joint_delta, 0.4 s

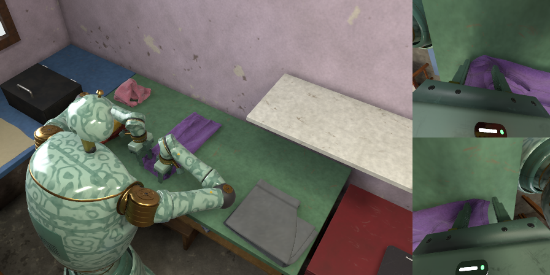R joints 80 31 -73 127 -142 119 138, 385 -67 21, -7 16 -99, -100 -6 6, 48. L joints 90 32 -83 124 -131 105 150, 404 64 20, -5 -16 -99, 100 6 -6, 49. Torso joints 194. Base. Camera -298 -815 1296, 55 42 -72, 61 -80 0

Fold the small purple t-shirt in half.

R500499499493500497495485 L501496497492499500496482 B500500500
